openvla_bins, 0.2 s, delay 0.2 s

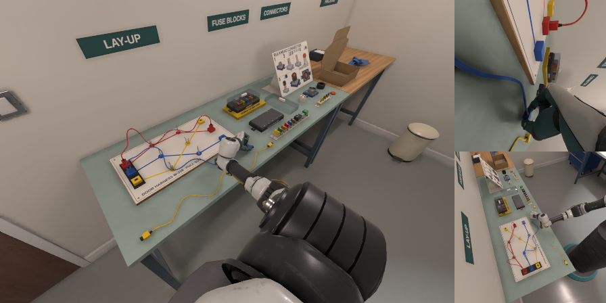R 109 -23 944, 73 29 61, -29 -68 67, 4, tips 17 34 124, 16 62 125, 6 44 64, -10 41 57, -21 40 52. Base. Head -52 45. Camera 680, 0 -70 -72

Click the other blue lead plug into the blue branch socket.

125 103 104 133 125 143 0 128 128 128 128 128 128 128 128 128 128 128 128 128 129 127 128 128 128 128 128
